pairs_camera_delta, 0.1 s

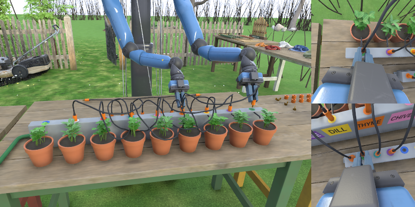R 126 6 1056, 10 95 -29, -98 5 -17, 12. L 440 -20 972, -1 95 -30, -100 -2 -1, 12. Base. Camera 518, 2 -91 -40

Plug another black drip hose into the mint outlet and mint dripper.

R: position x=+0 y=+0 z=+0 grip=-12 | L: position x=+0 y=+0 z=+0 grip=-12 | base forward=+0 left=+0 turn_left=+0.0
